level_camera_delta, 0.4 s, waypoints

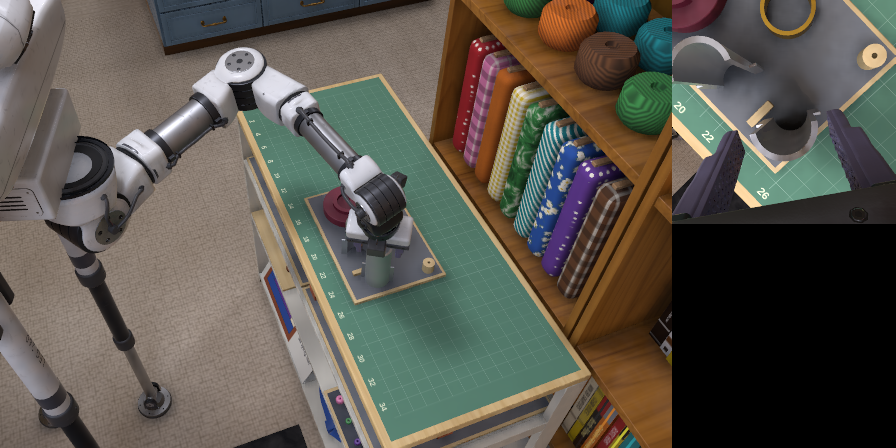R 87 976 780, 6 94 32, 98 0 -18, 63. Camera 1093, 0 76 65, 100 -1 0

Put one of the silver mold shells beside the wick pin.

R502527509500499500500
